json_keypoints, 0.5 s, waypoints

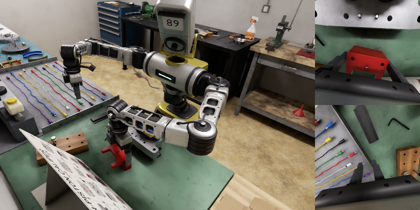R 381 -310 148, 0 0 -100, 31 95 0, 28. L 413 49 52, 0 0 -100, 19 98 0, 110. Base. Camera 747 505 664, -63 -54 -56, -67 74 6
{"right": {"points": [380.9, -309.9, 268.0, 373.6, -332.7, 148.0, 388.2, -287.4, 147.9]}, "left": {"points": [413.1, 48.1, 172.2, 425.4, 112.1, 52.4, 400.6, -15.0, 51.9]}, "base": [0.0, 0.0, 0.000]}

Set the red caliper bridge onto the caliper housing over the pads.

{"right": {"points": [380.4, -310.2, 267.8, 373.5, -333.1, 147.8, 388.1, -287.8, 147.7]}, "left": {"points": [412.8, 48.9, 194.2, 424.3, 103.1, 74.0, 401.7, -6.1, 74.3]}, "base": [-0.2, 0.0, 0.000]}
